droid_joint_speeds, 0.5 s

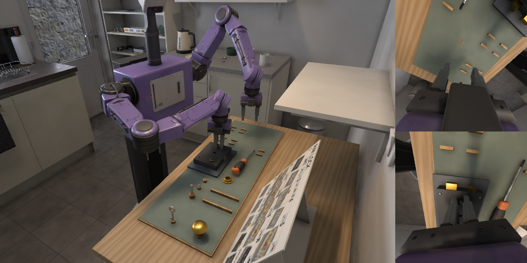R joints 79 17 97 104 -59 -118 -173, 405 27 64, 0 0 -100, 88 48 0, 15. L joints 162 24 10 124 -21 -55 -12, 417 244 117, 0 0 -100, -83 -56 0, 52. Torso joints 735. Base. Camera 983 -720 679, -59 63 -50, 74 67 -3

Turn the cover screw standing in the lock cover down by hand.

[-0.01, 0.00, 0.01, 0.00, -0.01, -0.01, 0.07, 1.00, 0.00, 0.00, 0.00, 0.00, 0.00, 0.00, 0.00, 0.45, 0.000, 0.000, 0.000, 0.000]
